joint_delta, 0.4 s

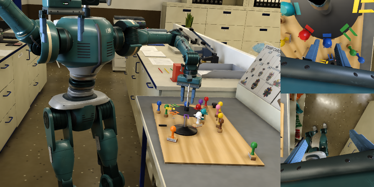R joints -21 135 47 97 -46 99 -143, 389 -269 480, 0 0 -100, 0 -100 0, 110. L joints 107 93 -120 123 82 -80 -31, 315 410 140, -1 1 -100, -87 -49 0, 40. Torso joints 481. Base. Camera 1334 -678 621, -75 58 -30, 60 80 5

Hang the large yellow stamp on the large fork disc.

L514503534462529464539500 B500500500
